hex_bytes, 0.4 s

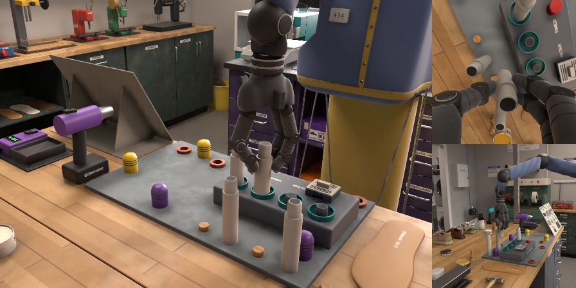R 92 357 746, 0 100 0, 89 0 47, 21, tips 0 -22 175, 15 21 177, -15 21 177. Base. Camera 1428, 0 39 92, 100 0 0

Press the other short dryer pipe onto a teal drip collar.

B31A478997CA800800F5E800800800800800800800800800800800800
